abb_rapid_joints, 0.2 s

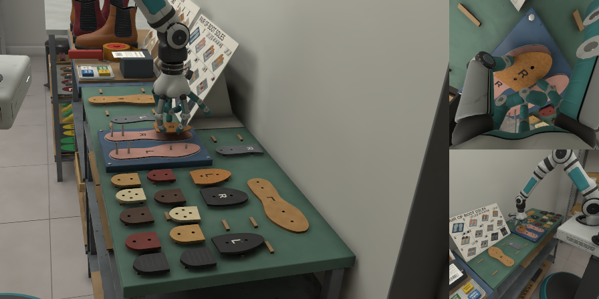R joints -18 33 110 -1 37 108, 536 157 61, 1 -1 -100, 2 -100 1, 62, tips 0 -41 148, 112 -36 129, 19 30 148, -24 33 147, 20 7 94. Torso joints 719. Base. Camera 393 -1233 641, 19 89 -42, 98 -18 8
MoveAbsJ [-18.3,32.6,110.4,-0.6,36.6,107.8], vmax, fine, tool0;
g_MoveTo 62.4;
Set_thumb [0.0,-41.2,147.6];
Set_index [111.9,-36.4,129.1];
Set_middle [19.0,30.3,147.7];
Set_ring [-23.6,33.0,146.7];
Set_little [20.1,6.7,93.6];
Set_torso [719.0];
Set_base [0.0,0.0,0.0];

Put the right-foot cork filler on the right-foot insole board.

MoveAbsJ [-18.5,33.0,110.5,-1.1,35.8,107.4], vmax, fine, tool0;
g_MoveTo 47.6;
Set_thumb [0.0,-26.6,142.9];
Set_index [111.7,-36.4,129.3];
Set_middle [10.4,13.6,140.7];
Set_ring [-20.6,26.5,144.7];
Set_little [20.3,6.8,93.9];
Set_base [0.0,-0.1,0.0];
